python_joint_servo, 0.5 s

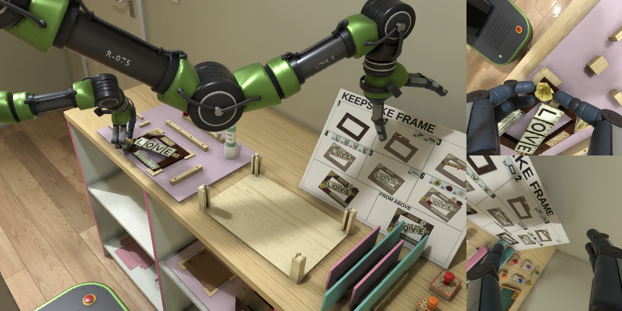R joints 30 48 68 0 -112 0, 721 -590 327, 61 -35 -71, 61 -36 71, 126, tips 0 -75 146, 12 74 147, -12 74 147. L joints -26 -12 106 -37 -77 -113, 414 129 27, 0 1 -100, 79 61 1, 26, tips 0 23 129, 12 -21 131, -12 -20 131. Torso joints 716. Base. Camera -78 -876 769, 56 58 -60, 73 -69 1
right.servo_j([0.522, 0.846, 1.188, 0.000, -1.946, 0.004])
right.gripper.move(0.126)
right.move_thumb(0.000, -0.075, 0.146)
right.move_index(0.012, 0.074, 0.147)
right.move_middle(-0.012, 0.074, 0.147)
left.servo_j([-0.458, -0.201, 1.844, -0.642, -1.337, -1.974])
left.gripper.move(0.026)
left.move_thumb(0.000, 0.023, 0.129)
left.move_index(0.012, -0.021, 0.131)
left.move_middle(-0.012, -0.020, 0.131)
torso.move(0.716)
base.move(0.000, 0.000, 0.000)

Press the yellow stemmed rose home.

left.servo_j([-0.458, -0.201, 1.853, -0.641, -1.344, -1.979])
left.gripper.move(0.038)
left.move_thumb(0.000, 0.028, 0.129)
left.move_index(0.012, -0.027, 0.131)
left.move_middle(-0.012, -0.027, 0.131)
